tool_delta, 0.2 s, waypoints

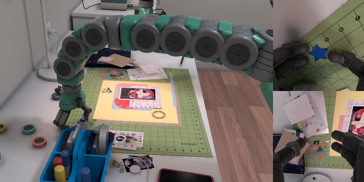R 49 452 1253, -1 100 4, 5 4 -100, 45, tips 0 -31 146, 12 30 146, -12 31 147. L -186 626 850, 0 100 0, 67 0 74, 29, tips 0 24 129, 12 -22 130, -12 -22 130. Camera 1377, 2 49 87, 100 -4 0

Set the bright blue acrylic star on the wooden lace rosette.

R500500500500500499501t500500500i500501500m500499500 L500500503500500500484t500493501i500510501m500509501
